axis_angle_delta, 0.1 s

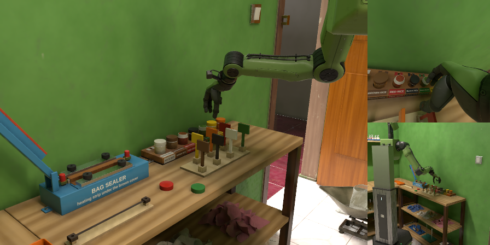R 444 -440 956, 8 0 -100, 51 -86 4, 50, tips 15 14 124, 24 79 125, 6 80 126, -10 40 66. Base. Camera 222 816 1320, 24 -92 -30, -97 -26 1

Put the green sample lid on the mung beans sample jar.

position: -0.7 4.6 -1.0; rotation: 0.09 -0.01 1.00 9.8; gripper: 5.0; thumb: 0.0 0.0 0.0; index: 0.0 0.0 0.0; middle: 0.0 0.0 0.0; ring: 0.0 0.0 0.0
